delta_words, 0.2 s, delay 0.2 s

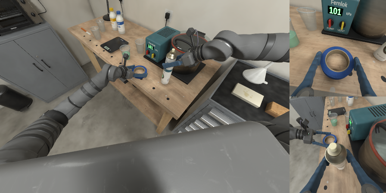R 136 368 447, -54 68 50, 68 0 73, 49. L -40 507 526, 56 55 62, 74 0 -67, 111. Camera 531, 0 85 52, 100 0 0

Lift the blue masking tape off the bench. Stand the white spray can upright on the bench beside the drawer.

R right 23 up 36 near 35 ccw 5 close 10 L right 11 up 75 near 8 cw 1 close 10
